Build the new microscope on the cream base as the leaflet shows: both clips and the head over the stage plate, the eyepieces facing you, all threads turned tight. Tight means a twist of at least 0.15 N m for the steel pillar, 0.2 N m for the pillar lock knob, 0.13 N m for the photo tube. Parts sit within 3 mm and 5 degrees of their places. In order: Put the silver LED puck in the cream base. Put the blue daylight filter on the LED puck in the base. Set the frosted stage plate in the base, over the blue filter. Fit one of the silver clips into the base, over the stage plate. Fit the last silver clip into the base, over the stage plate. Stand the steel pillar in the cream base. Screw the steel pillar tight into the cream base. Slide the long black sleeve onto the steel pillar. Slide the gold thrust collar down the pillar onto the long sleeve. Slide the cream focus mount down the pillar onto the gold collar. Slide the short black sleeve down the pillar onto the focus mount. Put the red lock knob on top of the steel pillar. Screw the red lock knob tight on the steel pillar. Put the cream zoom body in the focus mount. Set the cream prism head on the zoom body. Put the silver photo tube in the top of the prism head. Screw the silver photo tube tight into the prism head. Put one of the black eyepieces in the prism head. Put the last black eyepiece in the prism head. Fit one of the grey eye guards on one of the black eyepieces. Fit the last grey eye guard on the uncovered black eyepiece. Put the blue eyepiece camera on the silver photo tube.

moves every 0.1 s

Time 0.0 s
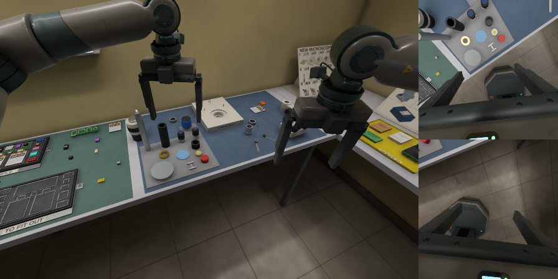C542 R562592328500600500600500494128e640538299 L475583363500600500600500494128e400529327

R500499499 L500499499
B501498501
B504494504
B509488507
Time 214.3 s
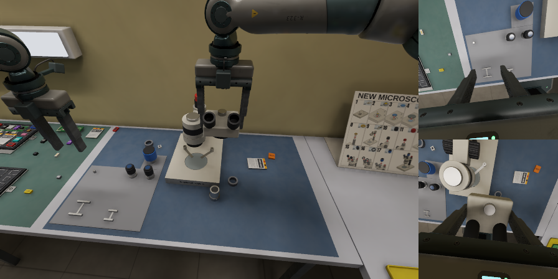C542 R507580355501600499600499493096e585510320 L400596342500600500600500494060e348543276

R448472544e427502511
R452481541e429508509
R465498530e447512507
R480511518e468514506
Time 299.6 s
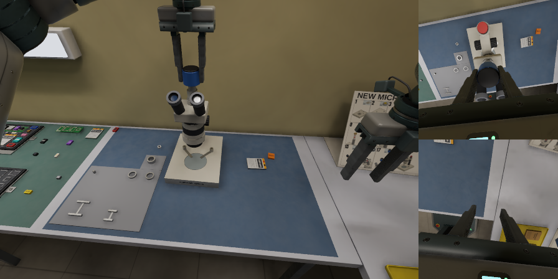C542 R596596321500600500600500493060e661539268 L487558376500600499600500491048e421510327

hold
hold
L499503498
L499508498
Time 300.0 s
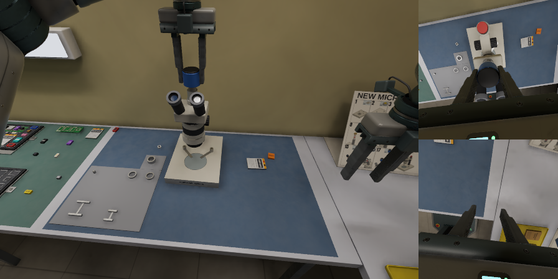C542 R596596321500600500600500493060e661539268 L488559376500600500600500491048e420510327

L499512499
L499511499
L499507499
L499503498500500500516
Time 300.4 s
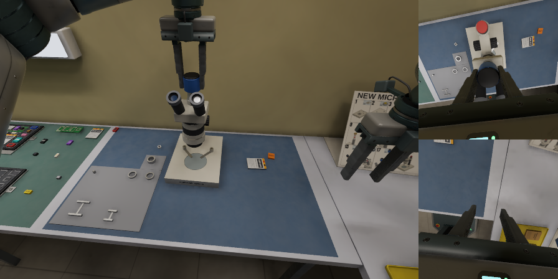C542 R596596321500600500600500493060e661539267 L488563376500600499600500491049e419512328

hold
hold
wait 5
L498499499
hold
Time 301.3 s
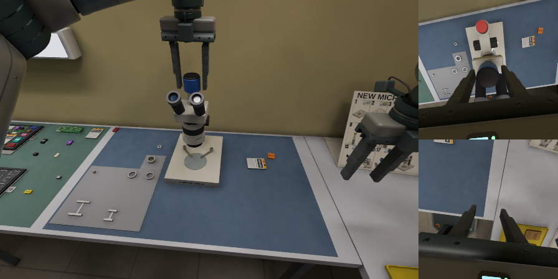C542 R596596321500600500600500493060e661539268 L488563376500600499600500491064e419512328

hold
L498483499e506490496
L498464499
L496444499
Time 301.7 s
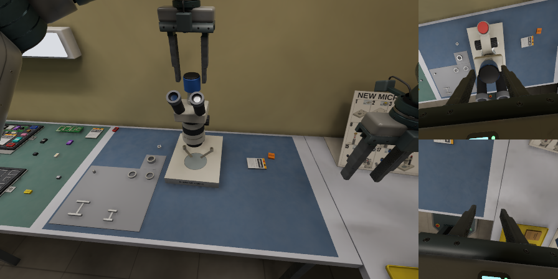C542 R596596321500600500600500493060e661539267 L487556376500600499600500491064e421509327

L490437499e516465484
L475443501e504466481
L458455503e489469478
L441477504e471485483
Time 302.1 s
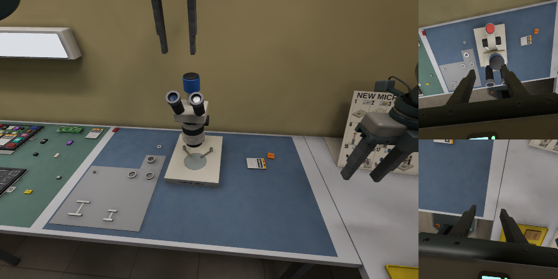C542 R596596321500600500600500493060e661539268 L478538377500600499600500491064e422498321

L431495505e458499487
L429512505e452511491
L432520505e451517491
L442522504
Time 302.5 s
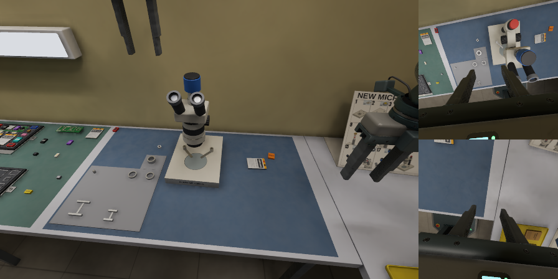C542 R596596321500600500600500493060e661539268 L454541378500600499600500491064e406499315

L455519502
L473512501
hold
L497501499
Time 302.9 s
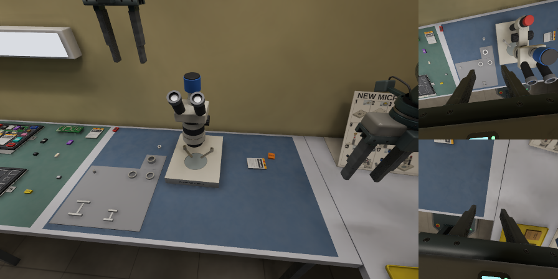C542 R596596321500600500600500493060e661539268 L445546379500600499600500491064e397503313

hold
hold
hold
hold
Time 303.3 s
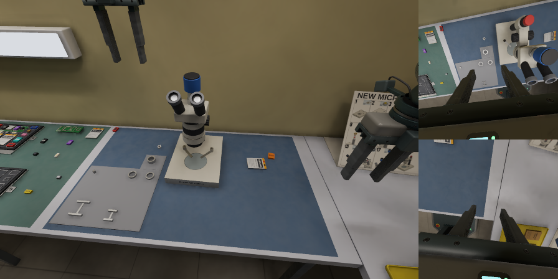C542 R596596321500600500600500493060e661539268 L445546379500600499600500491064e397503313

hold
hold
hold
hold
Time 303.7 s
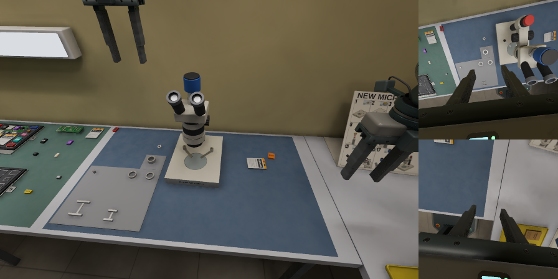C542 R596596321500600500600500493060e661539268 L445546379500600499600500491064e397503313

done
